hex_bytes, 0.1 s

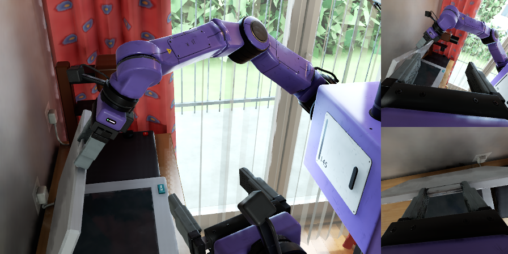R -207 449 635, -56 83 -9, -16 0 99, 70. L 31 345 388, -42 7 91, 90 -8 42, 94. Camera 770, 0 53 85, 100 -1 0

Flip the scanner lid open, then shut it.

85E8028387FF82F8055D7800800800800800800000
